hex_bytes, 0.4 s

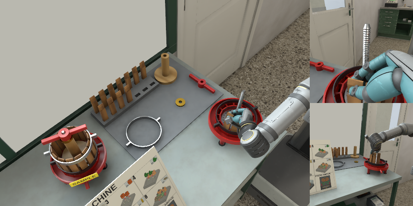R 223 851 560, -47 71 52, 72 -3 70, 1, tips 13 31 105, 21 45 106, 5 45 106. Base. Camera 1024, -5 80 59, 100 6 0

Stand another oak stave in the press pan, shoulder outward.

7E780B817800800800F617ED75483582286381F805862822800800800
